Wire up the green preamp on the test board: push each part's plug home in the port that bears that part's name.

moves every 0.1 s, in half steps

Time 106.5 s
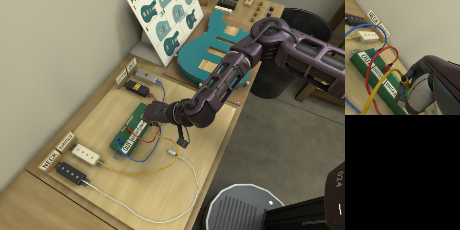C559 R484645329477595519407473524000t515534590i515547592m505536559r492534554l482533549e562590361

R524496468522464500500
R524496468522464500500e507484507
R524496468522466500500e506482506
R524496468523466501500e504482505
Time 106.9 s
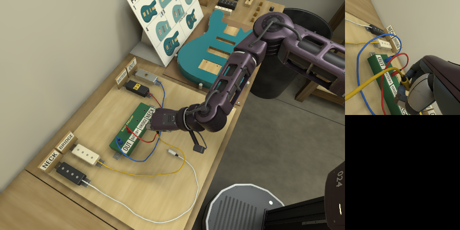C559 R489645323471592527404471497000t515534590i515547592m505536559r492534554l482533549e563588362

R524498468523466501500
R526496469522466500500
R524494468522466500500
R524496468522466500500
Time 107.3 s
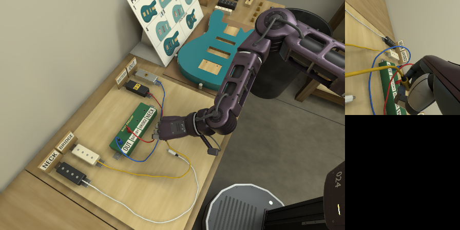C559 R493644317463587533408473471000t515534590i515547592m505536559r492534554l482533549e564586363

R521500468522466500500
R520502467522464500500
R515506467522464500500t499500500
R512510465522464500500e488486489
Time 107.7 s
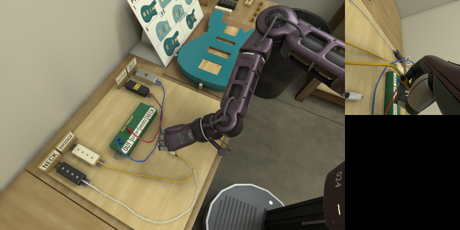C559 R496645312455582536419479446000t515533590i515547592m505536559r492534554l482533549e564584363

R507512464522466500500
R507512464522466500500
R509514465523466501500
R509514465522464500500
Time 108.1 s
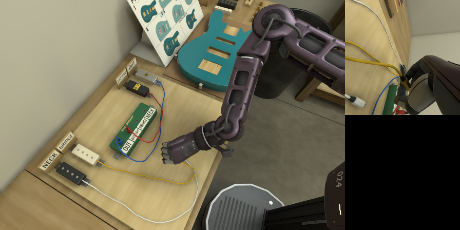C559 R498647305446576536434488426000t514533590i515547592m505536559r492534554l482533549e561582360

R507516468522466500500
R501516474522468500500
R492522480517474500500
R483528486513480499500
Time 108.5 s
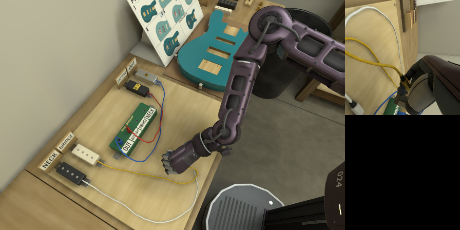C559 R497651301439571534450499413000t514533590i515547592m505536559r492534554l482533549e558581357

R480534491e482512483
R478532493502496501500
R483526493
R488518497
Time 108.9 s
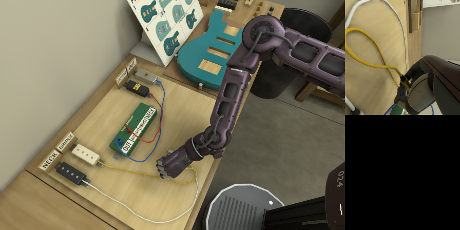C559 R493657300437571533453500412000t514533590i515547592m505536559r492534554l482533549e555584354

R495508497
hold
hold
hold
R498502499500494500500
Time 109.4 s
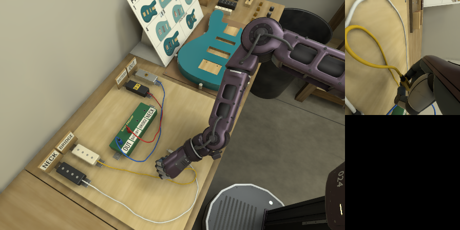C559 R492657299437571533453500412000t514533590i515547592m505536559r492534554l482533549e554586354

R497506501500486500500
R498510503502474501500
R498512503500466500500
R498514503501462498500
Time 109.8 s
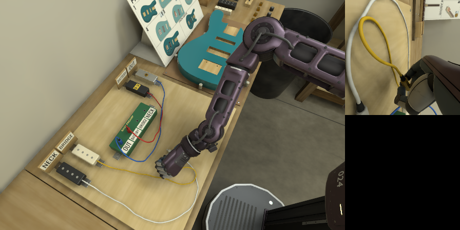C559 R491660300432571521470500405000t514533590i515547592m505536559r492534554l482533549e557587356

R496516502501462498500
R496516502500466500500
R496516502500472500500
R496516502500482500500
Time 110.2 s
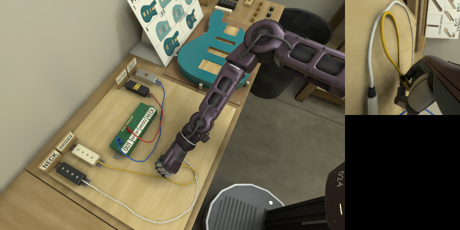C559 R490663300430571507491500400000t514533590i515547592m505536559r492534554l482533549e559590358

R497516501
R497512498500498500500
R499510497
Rt500499500i500500499m500500502l500500501
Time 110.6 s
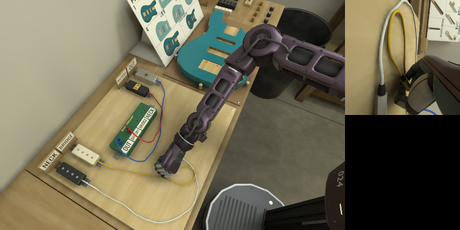C559 R490666300430571505493500400000t514533590i515547592m505536559r492534554l482533549e559593358

Rt500496500i500503499r500500501
Rt500494500i499505499
Rt500494500m500500502
Rm500501502
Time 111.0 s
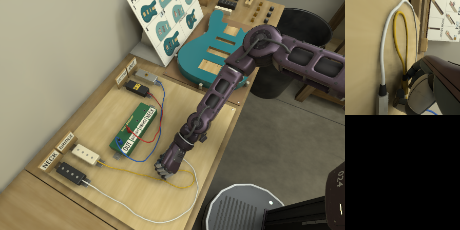C559 R490666301430571505493500400004t514527590i515552591m505536561r492534555l482533550e559593358

Ri500501500
hold
hold
R502498497
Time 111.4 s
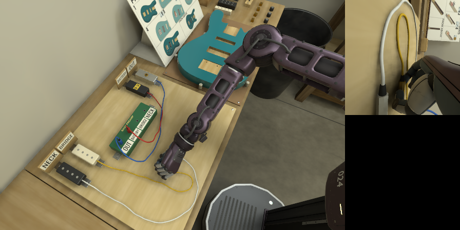C559 R490666300430571505493500400006t514526590i515553592m505537563r492534555l482533550e559593358

R507498497
R511500498
R514500497
R514500497
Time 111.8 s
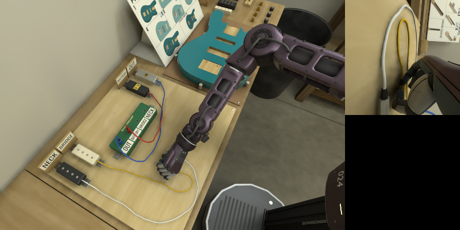C559 R492666300430571505493500400006t514526590i515553592m505537563r492534555l482533550e560593359

R512498496
hold
hold
R501500498
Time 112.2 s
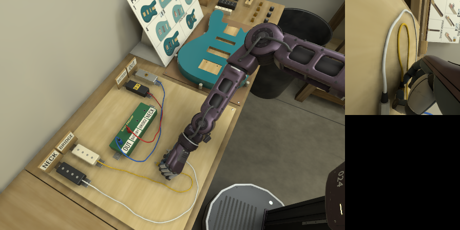C559 R493665300430571505493500400006t514526590i515553592m505537563r492534555l482533550e561593359

hold
hold
hold
R499498497500514500500
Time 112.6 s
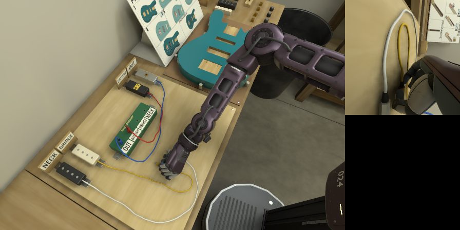C559 R493666300430571505493500400006t514526590i515553592m505537563r492534555l482533550e561593359

R497498498500528500500
R495500497500536500500
R495500497502538501500e482500483
R495500497500538500500
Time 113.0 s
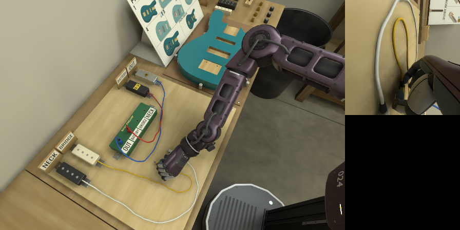C559 R492666301433571522469500405006t514526590i515553592m505537563r492534555l482533550e558593357

R496500499499538502500
R497500498499530502500e485508483
R498502499502522501500
R499500497502512501500
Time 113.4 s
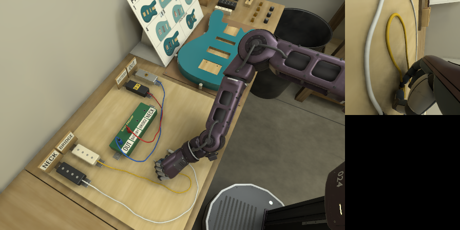C559 R491666301438570534451500413006t514526590i515553591m505537563r492534555l482533550e555594354

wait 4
R499500497t501500500
R499502497
hold
Rt501501501
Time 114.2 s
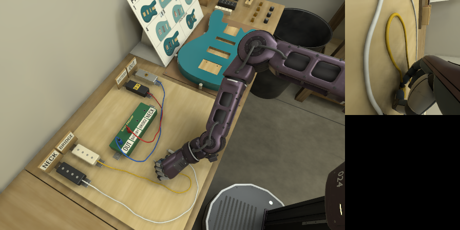C559 R491666301438570535451500413006t514526590i515553591m505537563r492534555l482533550e555594354

hold
hold
R498502499t501504500i501495500
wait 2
R498502499t500500499i500499499
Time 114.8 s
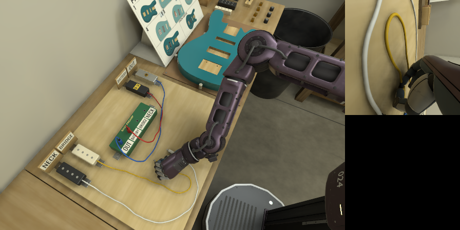C559 R491666301438570535451500413002t514528591i516550592m505537563r492534555l482533550e555594354

Rt501504498i501496498m500500498r500500499l500500499
Rt501507496i501492496m500500497r500500497l500500498
Rt501509496i501491496l501500498
R501500498t501510496i501491496m500500497l501500498
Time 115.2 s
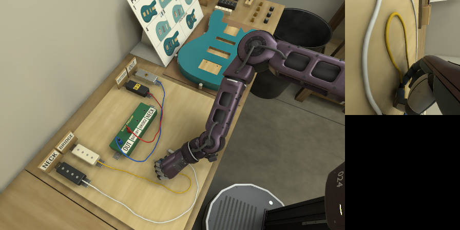C559 R491666301438570535451500413002t514529590i515549591m506537560r492534553l482533548e555594354

R502494497t502510495m500500497r500500498l501500498
R505484496498502499500r500500498
R510462492494506498500t501507497i501493497m500500497r500500498l500500498
R514444490487512498500t501504498i501496498r500500498l500500498
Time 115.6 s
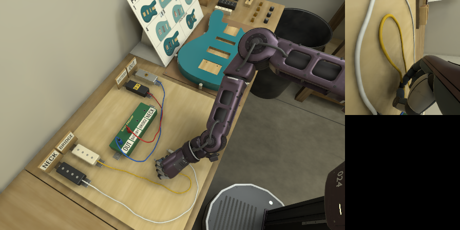C559 R492663301439571535449499414002t515529591i515549591m506537557r492534551l483533546e555592354

R517434490474522499500t500504498m500500498r499500498e517474521
R517430490462532499500m500500498l500501498e524488526
R513430492452538499500r499501499e525496524
R511434495451542498500t500505497m500501498r500501499
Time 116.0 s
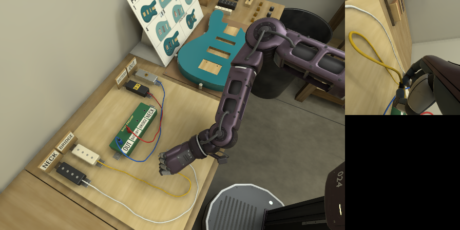C559 R495650299446579528434481427002t514528591i516549591m506537554r491534549l482534544e559589359

R501438506449542497500t500504498l500501499
R493444517449542497500r500501499
R482448531448542499500
R476454539448544499500r500501499
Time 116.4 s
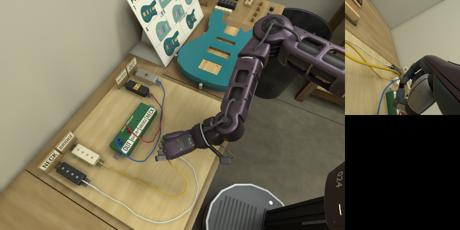C559 R494639302454588513417462460003t514528590i516549591m506538553r492535548l482535543e565590363

R471466546449544497500e527512518
R471480550449542497500e527512518
R471494558449542497500
R471504560449544497500
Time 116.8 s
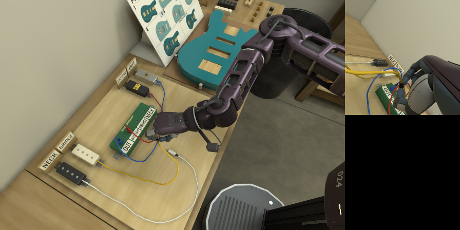C559 R488634312457590494410457500003t514528590i516549591m506538553r492535547l482535543e570593367

R472506563449544497500
R470508562449544497500
R470508562448544499500
R470510562446544498500
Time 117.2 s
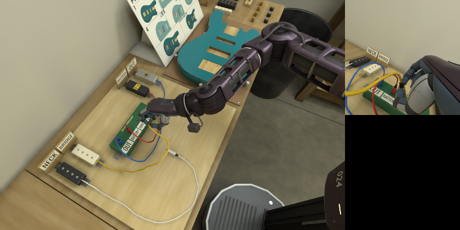C559 R482636324455586476415467541003t514528590i516549591m506538553r492535547l482535543e574599368

R471512560449544497500e506516499
R469516556449544497500
R466524547453540498500
R463538540459534496500
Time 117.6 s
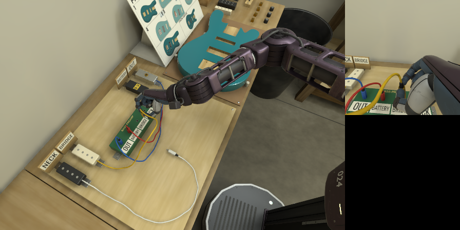C559 R476639335448576461431489571003t514528590i516549591m506538553r492535547l482535543e574603367

R465546527472524498500
R471548519484514499500t501505498
R481540507t502506497i501495497r500501500
R493526500t501504498i500496498
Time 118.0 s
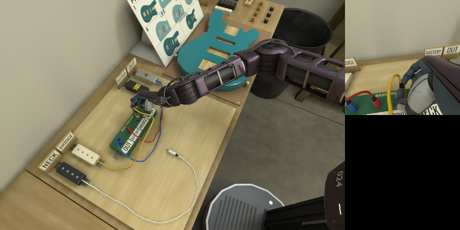C559 R470648339444571457439501579002t514528590i516549591m506538553r492535547l482535543e571609364

R498512496
R502504497500502500500
R501500498
hold
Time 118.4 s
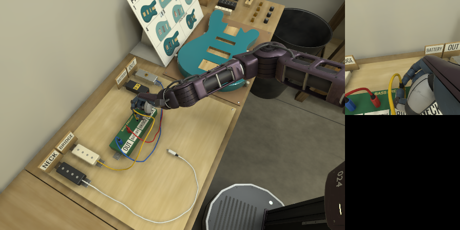C559 R469650339444571457440501580003t515528590i515549591m506538553r492536547l482535543e571610363

hold
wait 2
R501496496
hold
hold
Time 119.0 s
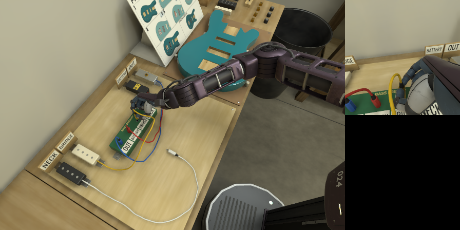C559 R469649339444571457440501580003t515528590i515549591m506538553r492536547l482535543e571610363

R501498498
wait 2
R501504496502500501500t501507496i501494497
R500510493t501508496
R500514493i501493497
R499512494
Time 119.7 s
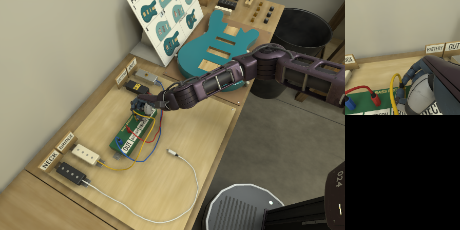C559 R469651339444571458440500580003t515528590i515549591m506538553r492536547l482535543e571611362

R499510497
R501508498
Rt501509496i502492496
R501506498500500500500t500511495i502490495
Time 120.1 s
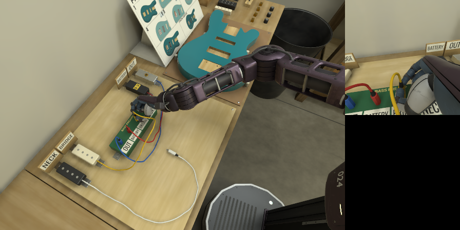C559 R469652339443571457440500580002t515529590i515549592m506538553r492536547l482535543e571612362

R501506498t500512494i502489494
Rt500511494i501490494
Rt501512494i502489494
Rt501514493i503487493
